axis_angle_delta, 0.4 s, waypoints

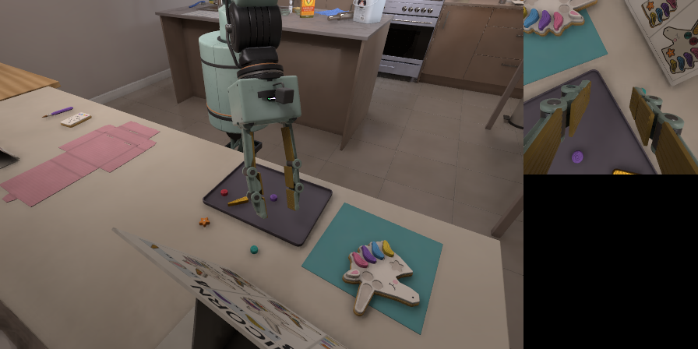R 490 -578 84, 36 -35 -86, -60 -80 7, 59. Camera 677 -951 486, -40 67 -62, 86 51 0

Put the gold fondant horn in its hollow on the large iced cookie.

position: -10.6 2.0 -1.5; rotation: 0.18 -0.98 0.03 4.9
